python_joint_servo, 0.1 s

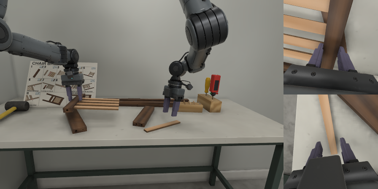R joints -36 13 20 105 -70 -60 -62, 146 -331 70, -7 12 -99, 89 47 0, 50. L joints -27 5 -17 111 -1 -83 18, 250 138 106, 0 -7 -100, 0 100 -7, 39. Torso joints 654. Base. Camera -601 -108 349, 96 -11 -25, -10 -99 4
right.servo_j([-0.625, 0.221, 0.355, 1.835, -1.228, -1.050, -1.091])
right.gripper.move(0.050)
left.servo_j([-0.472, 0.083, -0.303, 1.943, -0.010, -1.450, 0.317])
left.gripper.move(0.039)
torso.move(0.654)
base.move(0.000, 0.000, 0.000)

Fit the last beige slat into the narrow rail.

right.servo_j([-0.626, 0.224, 0.340, 1.817, -1.186, -1.045, -1.121])
left.servo_j([-0.475, 0.073, -0.293, 1.946, -0.015, -1.451, 0.309])
left.gripper.move(0.000)
